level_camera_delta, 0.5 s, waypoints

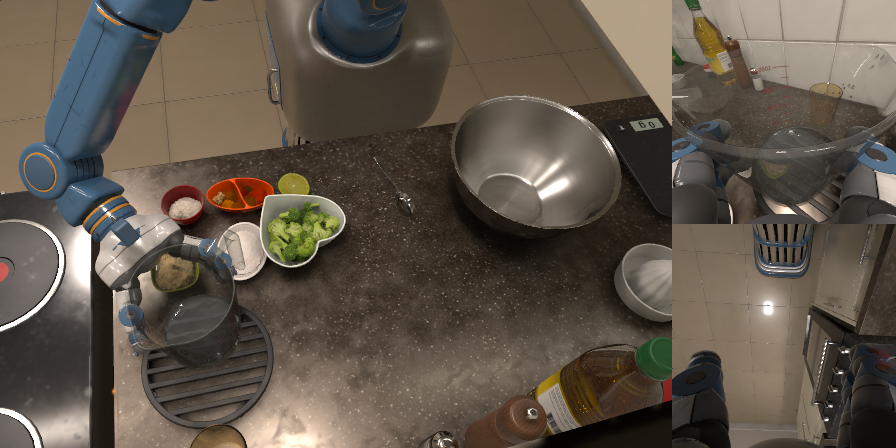R -352 491 813, 0 100 0, 22 0 -98, 115, tips 0 -72 116, 15 70 117, -15 70 117. L -157 613 266, 70 36 -62, -68 5 -73, 104, tips 0 70 116, 15 -59 118, -16 -56 119. Camera 752, 4 85 53, 100 -5 0

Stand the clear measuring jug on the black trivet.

R500500500 L501538481496501501485t500483505i499520501m503520500
